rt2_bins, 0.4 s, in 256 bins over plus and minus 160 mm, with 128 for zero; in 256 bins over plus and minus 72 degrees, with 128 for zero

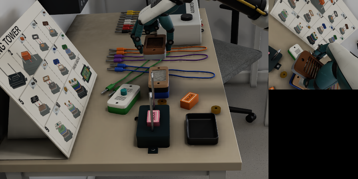R 550 -432 1021, -1 -7 -100, 99 -11 0, 53, tips 15 13 124, 23 81 126, 6 80 125, -10 43 56, -22 41 51. Base. Camera 599 524 1441, 1 -87 -50, -100 3 -8

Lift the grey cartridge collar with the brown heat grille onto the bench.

0 122 87 78 128 128 129 155 128 128 128 128 128 128 128 128 128 128 128 128 128 128 128 128 128 128
